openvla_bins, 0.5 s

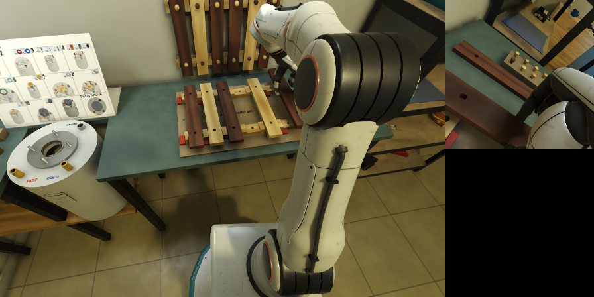R 254 -225 784, 0 58 81, 99 -14 9, 26, tips 21 34 177, 21 99 178, 9 64 89, -15 61 80, -31 60 72. Camera 603, 0 -58 -82

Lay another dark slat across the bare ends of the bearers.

113 144 151 121 108 142 21 128 128 128 128 128 128 128 128 128 128 128 128 128 128 128
